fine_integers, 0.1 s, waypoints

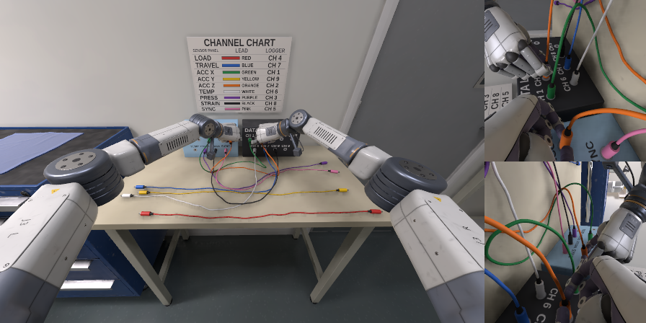R 805 -85 95, 75 12 -66, -16 99 0, 3, tips 19 34 106, 19 58 107, 7 45 63, -10 43 56, -22 42 51. L 820 56 97, 77 13 -62, -17 99 0, 3, tips 18 -34 106, 19 -58 108, 7 -45 63, -10 -43 56, -22 -42 51. Base. Head 0 34. Camera 137 0 433, 83 0 -55, 0 -100 0
80543,-8522,9499,-1817,22792,833,294,1856,3360,10615,1948,5808,10743,676,4499,6263,-1000,4308,5594,-2171,4154,5124,81965,5630,9663,-1889,22382,881,309,1763,-3351,10630,1865,-5822,10763,655,-4497,6282,-1043,-4309,5601,-2194,-4196,5089,0,0,0,3,5881

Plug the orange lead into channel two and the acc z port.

81145,-8525,9401,-1749,22747,794,0,1856,4760,9815,2048,4508,10043,676,4432,6331,-1011,4330,5553,-2106,4075,5206,82263,5630,9561,-1811,22433,843,0,1832,-3953,10331,1964,-5229,10467,657,-4477,6343,-1063,-4338,5583,-2127,-4101,5148,-3,15,1,31,5902
